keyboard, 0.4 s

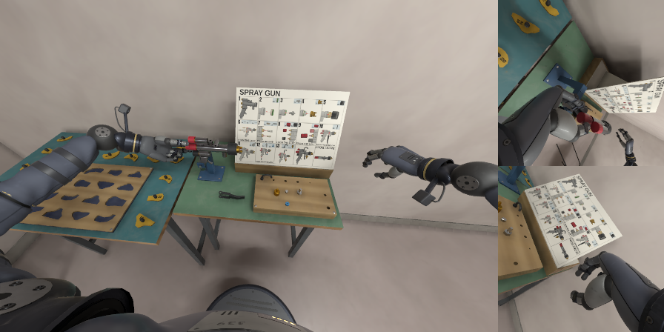R 419 422 369, 4 91 41, -51 -33 79, 30, tips 15 24 125, 24 69 126, 6 69 125, -10 40 66, -22 39 60. L -210 371 431, 100 -3 -6, -6 -85 -52, 19, tips 15 -29 124, 24 -62 126, 7 -65 126, -9 -40 66, -21 -39 60. Base. Camera 1393, 0 74 67, 100 0 0

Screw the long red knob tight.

L> w1 i17 l1 x19 thumb 2 -14 -5 index -1 6 -3 middle -1 5 -3 ring 0 0 -3 little 0 0 -2
